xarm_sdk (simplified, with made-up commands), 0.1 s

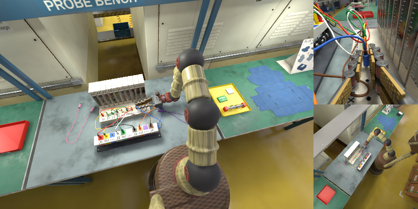R 546 195 101, 3 98 -19, 100 -3 0, 12. Base. Camera 45 175 923, 50 -12 -86, -23 -97 0
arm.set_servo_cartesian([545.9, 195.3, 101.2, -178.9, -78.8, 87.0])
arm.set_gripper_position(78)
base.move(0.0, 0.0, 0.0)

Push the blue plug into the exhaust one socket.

arm.set_servo_cartesian([545.3, 194.9, 92.1, -178.8, -78.7, 86.8])
arm.set_gripper_position(46)
base.move(0.1, -0.2, 0.0)
